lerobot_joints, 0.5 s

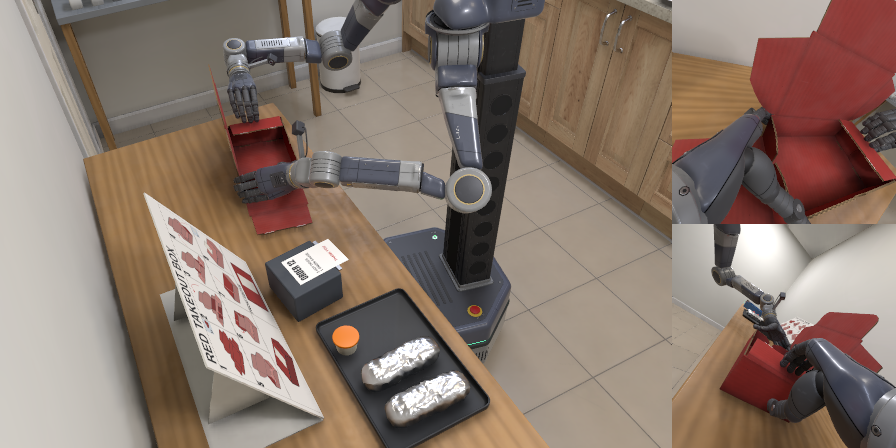R joints 38 42 -42 62 102 -93 -86, 506 -124 72, 1 62 -79, 0 79 62, 52, tips 15 13 125, 21 81 126, 4 79 124, -12 81 122, -27 83 109. L joints 73 43 -93 96 79 -40 32, 501 106 55, -2 -84 -54, -99 -4 10, 96, tips 18 37 106, 20 -130 106, 4 -130 108, -13 -131 104, -31 -125 83. Torso joints 587. Base. Camera 558 1267 916, -13 -73 -67, -97 24 -6
{"right_j1.pos": 38.5, "right_j2.pos": 41.9, "right_j3.pos": -42.3, "right_j4.pos": 61.6, "right_j5.pos": 102.1, "right_j6.pos": -92.5, "right_j7.pos": -86.3, "right_grip.pos": 54, "right_thumb_x.pos": 15.3, "right_thumb_y.pos": 13.1, "right_thumb_z.pos": 124.5, "right_index_x.pos": 20.9, "right_index_y.pos": 80.8, "right_index_z.pos": 125.6, "right_middle_x.pos": 4.0, "right_middle_y.pos": 78.5, "right_middle_z.pos": 124.3, "right_ring_x.pos": -12.4, "right_ring_y.pos": 81.4, "right_ring_z.pos": 121.9, "right_little_x.pos": -27.4, "right_little_y.pos": 82.9, "right_little_z.pos": 109.3, "left_j1.pos": 73.5, "left_j2.pos": 43.2, "left_j3.pos": -93.0, "left_j4.pos": 96.0, "left_j5.pos": 78.8, "left_j6.pos": -39.8, "left_j7.pos": 31.7, "left_grip.pos": 100, "left_thumb_x.pos": 18.0, "left_thumb_y.pos": 36.9, "left_thumb_z.pos": 105.9, "left_index_x.pos": 20.2, "left_index_y.pos": -129.6, "left_index_z.pos": 106.3, "left_middle_x.pos": 4.2, "left_middle_y.pos": -130.4, "left_middle_z.pos": 108.2, "left_ring_x.pos": -12.5, "left_ring_y.pos": -130.6, "left_ring_z.pos": 104.4, "left_little_x.pos": -30.7, "left_little_y.pos": -125.1, "left_little_z.pos": 83.3, "t1.pos": 586.7, "forward.pos": 0.0, "left.pos": 0.0, "turn_left.pos": 0.0}

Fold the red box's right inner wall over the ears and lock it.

{"right_j1.pos": 36.2, "right_j2.pos": 41.9, "right_j3.pos": -44.3, "right_j4.pos": 65.9, "right_j5.pos": 97.3, "right_j6.pos": -88.4, "right_j7.pos": -81.9, "right_grip.pos": 54, "right_thumb_x.pos": 15.3, "right_thumb_y.pos": 14.1, "right_thumb_z.pos": 124.5, "right_index_x.pos": 20.9, "right_index_y.pos": 79.1, "right_index_z.pos": 125.7, "right_middle_x.pos": 3.5, "right_middle_y.pos": 82.2, "right_middle_z.pos": 125.6, "right_ring_x.pos": -12.4, "right_ring_y.pos": 79.4, "right_ring_z.pos": 121.9, "right_little_x.pos": -27.3, "right_little_y.pos": 82.5, "right_little_z.pos": 109.1, "left_j1.pos": 74.8, "left_j2.pos": 41.4, "left_j3.pos": -94.4, "left_j4.pos": 95.7, "left_j5.pos": 78.6, "left_j6.pos": -37.9, "left_j7.pos": 27.9, "left_grip.pos": 100, "left_thumb_x.pos": 1.0, "left_thumb_y.pos": 29.9, "left_thumb_z.pos": 109.8, "left_index_x.pos": 22.3, "left_index_y.pos": -126.9, "left_index_z.pos": 109.4, "left_middle_x.pos": 3.8, "left_middle_y.pos": -130.2, "left_middle_z.pos": 108.6, "left_ring_x.pos": -12.6, "left_ring_y.pos": -130.6, "left_ring_z.pos": 104.4, "left_little_x.pos": -30.4, "left_little_y.pos": -124.6, "left_little_z.pos": 83.6, "t1.pos": 585.9, "forward.pos": 0.0, "left.pos": 0.1, "turn_left.pos": 0.0}
